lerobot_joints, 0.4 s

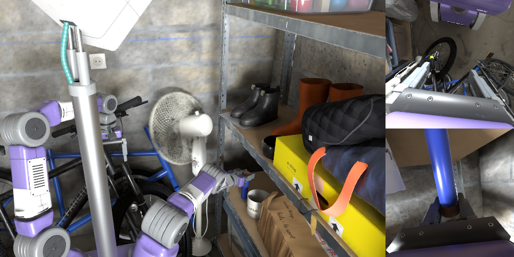R joints 43 75 5 49 29 -47 -37, 577 -698 148, 45 -87 -18, 89 46 1, 40. L joints -42 22 -2 93 -15 79 45, 362 -28 459, 0 0 -100, 0 100 0, 94. Torso joints 42. Camera -737 -62 1074, 88 -23 -42, -25 -97 0
{"right_j1.pos": 42.7, "right_j2.pos": 75.0, "right_j3.pos": 5.1, "right_j4.pos": 48.7, "right_j5.pos": 28.6, "right_j6.pos": -47.2, "right_j7.pos": -37.3, "right_grip.pos": 42, "left_j1.pos": -41.9, "left_j2.pos": 21.8, "left_j3.pos": -1.6, "left_j4.pos": 92.5, "left_j5.pos": -14.8, "left_j6.pos": 79.3, "left_j7.pos": 44.8, "left_grip.pos": 100, "t1.pos": 42.2}

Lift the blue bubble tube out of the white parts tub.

{"right_j1.pos": 42.9, "right_j2.pos": 77.0, "right_j3.pos": 4.9, "right_j4.pos": 46.5, "right_j5.pos": 28.2, "right_j6.pos": -46.5, "right_j7.pos": -37.0, "right_grip.pos": 37, "left_j1.pos": -41.9, "left_j2.pos": 21.9, "left_j3.pos": -1.6, "left_j4.pos": 92.4, "left_j5.pos": -14.8, "left_j6.pos": 79.4, "left_j7.pos": 44.9, "left_grip.pos": 100, "t1.pos": 42.1}
